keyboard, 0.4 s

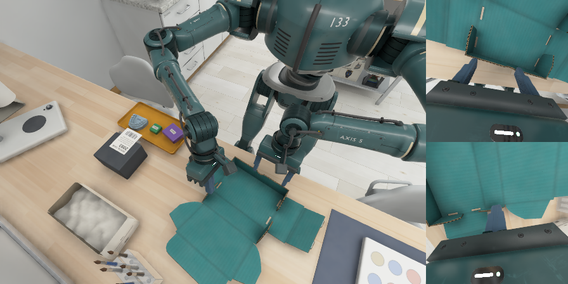R -37 564 212, 4 94 -34, -53 -27 -80, 0. L 144 576 259, -12 98 -17, -84 -1 54, 82. Base. Camera 646, -4 83 55, 100 5 0

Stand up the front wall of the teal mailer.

R> d17 f7 w27 i5 q1 l3
